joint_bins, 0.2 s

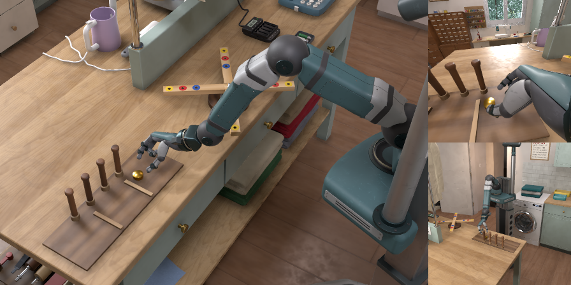R joints -34 57 97 -30 59, 606 415 62, 11 70 -71, 99 -16 0, 28, tips 15 17 124, 15 77 125, 6 43 74. Torso joints 766. Camera -441 1053 1358, 53 -46 -71, -65 -76 1

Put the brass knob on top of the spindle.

126 139 118 128 128 72 128 130 128 128 128 128 128 128 128 128
